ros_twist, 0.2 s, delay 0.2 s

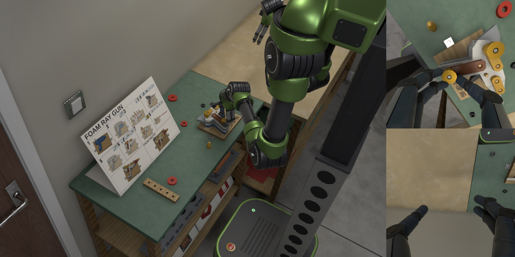R 421 -461 297, 23 -11 -97, -7 99 -13, 86, tips 0 -52 145, 12 52 147, -12 51 146. L 368 -60 91, 0 0 -100, 82 -57 0, 17, tips 0 18 145, 12 -23 147, -12 -10 144. Base. Camera -116 1025 1281, 35 -59 -73, -84 -54 3

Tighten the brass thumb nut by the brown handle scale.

right_twist: {linear: {x: 0.002, y: 0.001, z: 0.000}, angular: {x: 0.00, y: 0.00, z: 0.00}}
right_gripper: {position: 0.087}
right_thumb: {thumb_x: 0.000, thumb_y: 0.000, thumb_z: 0.000}
right_index: {index_x: 0.000, index_y: 0.000, index_z: 0.000}
right_middle: {middle_x: 0.000, middle_y: 0.000, middle_z: 0.000}
left_twist: {linear: {x: 0.000, y: 0.000, z: 0.000}, angular: {x: 0.00, y: 0.00, z: 0.00}}
left_gripper: {position: 0.026}
left_thumb: {thumb_x: 0.000, thumb_y: 0.000, thumb_z: 0.000}
left_index: {index_x: 0.000, index_y: 0.010, index_z: -0.002}
left_middle: {middle_x: 0.000, middle_y: -0.006, middle_z: -0.001}
cmd_vel: {linear: {x: 0.000, y: 0.000}, angular: {z: 0.00}}
